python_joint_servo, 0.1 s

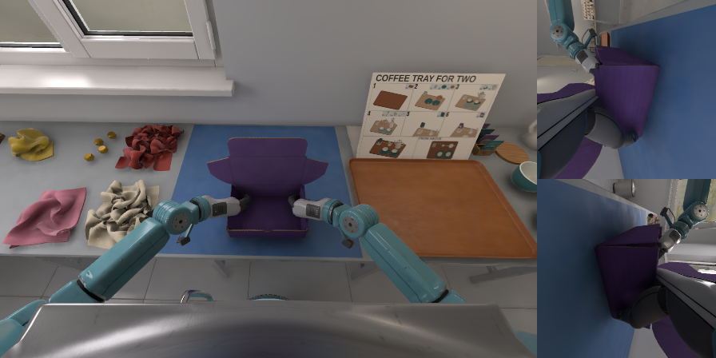R joints 5 23 -30 98 43 -33 -86, 443 -108 808, 71 0 -70, 2 100 1, 3, tips 14 38 124, 19 56 125, 3 56 125. L joints 8 29 -35 98 48 -31 -84, 445 116 811, 70 -2 -71, 1 100 -2, 31, tips 15 -36 124, 21 -85 126, 4 -79 125. Torso joints 382. Base. Head 0 56. Camera 113 0 1426, 56 0 -83, 0 -100 0
right.servo_j([0.081, 0.405, -0.532, 1.711, 0.751, -0.577, -1.509])
right.gripper.move(0.003)
right.move_thumb(0.014, 0.038, 0.124)
right.move_index(0.019, 0.056, 0.125)
right.move_middle(0.003, 0.056, 0.125)
left.servo_j([0.143, 0.499, -0.614, 1.708, 0.830, -0.541, -1.465])
left.gripper.move(0.031)
left.move_thumb(0.015, -0.036, 0.124)
left.move_index(0.021, -0.085, 0.126)
left.move_middle(0.004, -0.079, 0.125)
torso.move(0.382)
base.move(0.000, 0.000, 0.000)
head.move(0.000, 0.981)

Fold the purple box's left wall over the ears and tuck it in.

right.servo_j([0.084, 0.406, -0.543, 1.685, 0.763, -0.549, -1.532])
right.gripper.move(0.000)
right.move_thumb(0.019, 0.070, 0.108)
right.move_index(0.020, 0.036, 0.116)
right.move_middle(0.004, 0.045, 0.119)
left.servo_j([0.128, 0.482, -0.613, 1.688, 0.790, -0.510, -1.478])
left.gripper.move(0.027)
left.move_thumb(0.015, -0.040, 0.124)
left.move_middle(0.004, -0.078, 0.125)
